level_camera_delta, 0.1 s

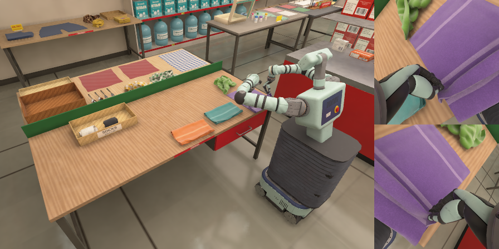R 687 1006 1621, 32 84 -44, -49 55 68, 0, tips 13 31 106, 18 42 105, 4 41 105. L 506 1006 1490, 38 84 -39, 59 -54 -60, 0, tips 12 -43 101, 19 -40 103, 4 -45 105. Base. Camera 1814, 0 64 77, 100 0 0

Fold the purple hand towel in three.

R491516512499500499500t504536480i496478488m500489493 L492516512499500499500t504480488i497513492m500510495
